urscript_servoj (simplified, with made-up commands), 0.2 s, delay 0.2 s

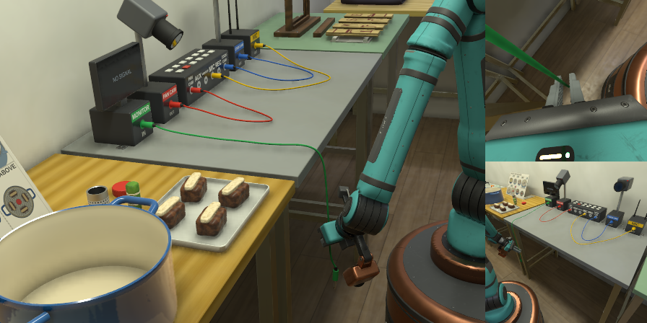R joints -82 10 141 -56 57 -34, 275 399 599, 66 -25 -71, -36 -93 0, 14. Camera -571 1464 1439, 67 -62 -41, -70 -71 -6
servoj([-1.4241, 0.1814, 2.4541, -0.9694, 0.9936, -0.5965])
rq_move(223)

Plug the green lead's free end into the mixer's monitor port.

servoj([-1.4310, 0.2415, 2.4599, -0.9994, 0.9589, -0.5295])
